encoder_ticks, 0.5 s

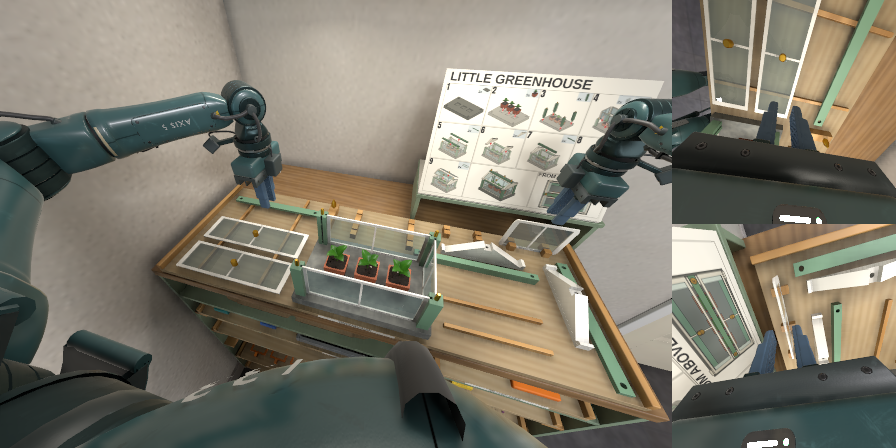R joints 99 34 -109 46 -75 83 -79, 622 -348 139, 4 0 -100, -100 1 -4, 24. L joints 93 55 -90 96 -88 93 -50, 482 295 148, -1 0 -100, 100 -1 -1, 18. Torso joints 409. Base. Camera 108 22 490, 69 20 -70, 27 -96 0
3170,2430,808,2571,1193,2990,1148,24,3106,2679,1024,3136,1049,3101,1478,18,409,0,0,2048

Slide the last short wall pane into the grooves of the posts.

3170,2430,808,2571,1193,2990,1148,24,3099,2684,1029,3007,1035,3102,1344,18,409,0,0,2048
